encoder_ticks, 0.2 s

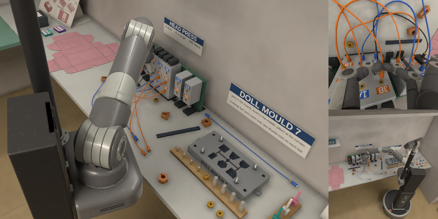R joints -56 65 16 57 -32 46 -46, 426 734 156, 15 32 -94, -31 91 26, 0, tips 0 -13 159, 30 124 158, 0 7 161, -30 126 156. Torso joints 866. Base. Camera -22 -604 1107, 30 69 -66, 94 -35 6
1415,2791,2231,2694,1680,2571,1530,0,0,-13,159,30,124,158,0,7,161,-30,126,156,866,0,0,2048

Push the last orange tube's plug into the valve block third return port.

1415,2791,2231,2694,1680,2571,1530,0,0,-1,152,30,126,155,0,-12,149,-30,126,156,866,0,0,2048
